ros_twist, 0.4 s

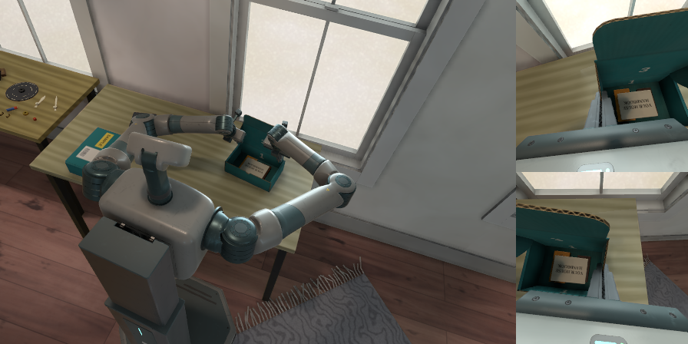R 711 -175 942, 38 -3 -92, -9 -100 0, 2. L 726 51 942, 56 -3 -83, -5 -100 0, 2. Base. Camera -386 -384 2178, 61 17 -77, 39 -92 11

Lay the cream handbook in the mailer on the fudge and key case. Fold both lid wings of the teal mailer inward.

right_twist: {linear: {x: -0.046, y: 0.004, z: -0.054}, angular: {x: -0.06, y: -0.65, z: 0.02}}
right_gripper: {position: 0.000}
left_twist: {linear: {x: -0.045, y: 0.006, z: -0.057}, angular: {x: -0.03, y: -0.67, z: -0.01}}
left_gripper: {position: 0.000}
cmd_vel: {linear: {x: 0.000, y: 0.000}, angular: {z: 0.000}}
